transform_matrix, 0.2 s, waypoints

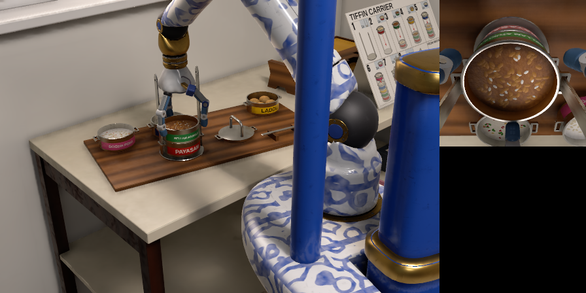R 528 171 934, 0 0 -100, 45 89 0, 109, tips 0 -63 147, 54 31 147, -54 31 147. Camera -723 571 1531, 82 -34 -46, -39 -92 -3
matrix: -0.894 0.448 -0.003 0.528 0.448 0.894 0.003 0.171 0.004 0.001 -1.000 0.934; gripper: 0.109; thumb: 0.000 -0.063 0.147; index: 0.054 0.031 0.147; middle: -0.054 0.031 0.147

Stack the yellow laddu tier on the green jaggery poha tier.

matrix: -0.895 0.447 -0.004 0.528 0.447 0.895 0.002 0.172 0.004 0.001 -1.000 0.979; gripper: 0.111; thumb: 0.000 -0.064 0.147; index: 0.055 0.032 0.147; middle: -0.055 0.032 0.147
